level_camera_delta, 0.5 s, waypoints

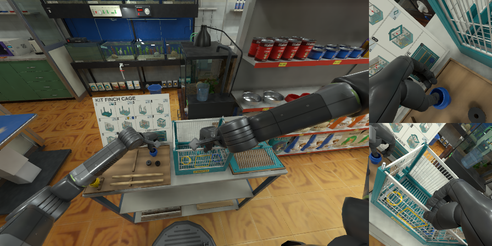R 83 415 292, -1 100 0, -27 0 96, 0, tips 15 41 124, 21 54 125, 3 52 125, -13 50 121, -28 51 110. L -171 572 409, 0 100 0, -26 0 -97, 16, tips 15 -31 125, 24 -62 125, 6 -62 125, -10 -40 66, -21 -39 60. Base. Head -5 43. Camera 627, 0 68 73, 100 0 0

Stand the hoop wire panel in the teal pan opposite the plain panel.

R500500500500500500500t500504499i500496499m500499499r500500500l500500500 L500503499500500500490t500494500i500504500m500505500r500500501l500500500 B500500500 E500499
